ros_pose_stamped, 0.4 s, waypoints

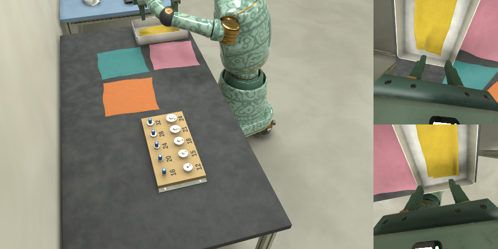R 453 -43 145, 0 0 -100, 34 -94 0, 60. L 631 18 145, -1 0 -100, -33 94 0, 45. Base. Camera 251 1759 1078, 5 -69 -72, -100 -7 0
right_pose: {position: {x: 0.4527, y: -0.0432, z: 0.1446}, orientation: {x: -0.985, y: -0.171, z: -0.002, w: 0.000}}
right_gripper: {position: 0.0604}
left_pose: {position: {x: 0.6309, y: 0.0181, z: 0.1454}, orientation: {x: 0.169, y: -0.986, z: 0.001, w: 0.003}}
left_gripper: {position: 0.0448}
base: {forward: 0.0000, left: 0.0000, turn_left: 0.000}

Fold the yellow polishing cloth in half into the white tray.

right_pose: {position: {x: 0.4528, y: -0.0435, z: 0.1446}, orientation: {x: -0.985, y: -0.171, z: -0.002, w: 0.000}}
left_pose: {position: {x: 0.6588, y: -0.0457, z: 0.0798}, orientation: {x: 0.169, y: -0.986, z: 0.001, w: 0.003}}
left_gripper: {position: 0.0216}
